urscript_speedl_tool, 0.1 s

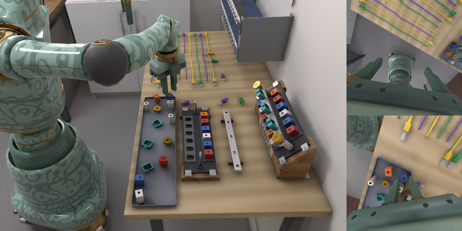R -36 566 768, 1 100 0, 78 -1 63, 26. L -184 397 1004, 0 100 0, 27 0 -96, 110. Camera 625, -3 67 75, 100 4 0

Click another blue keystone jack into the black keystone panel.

speedl(in_tool([0.008, -0.003, 0.042, 0.04, 0.02, 0.00]), a=5) # right
rq_move(196) # right
speedl(in_tool([0.000, 0.000, 0.000, 0.00, 0.00, 0.00]), a=5) # left
rq_move(0) # left
